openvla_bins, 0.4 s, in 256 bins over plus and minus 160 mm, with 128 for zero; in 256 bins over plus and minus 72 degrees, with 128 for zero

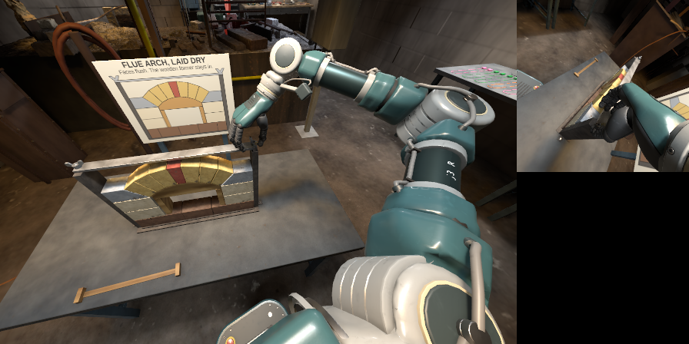R -22 -80 498, 0 66 75, -91 31 -27, 39, tips 18 19 125, 21 72 125, 4 73 125, -13 72 122, -27 74 109. Base. Camera 681, 0 -66 -75

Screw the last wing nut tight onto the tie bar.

136 123 132 128 128 128 90 126 127 128 128 128 128 128 128 128 128 128 128 128 128 128 128 128 128
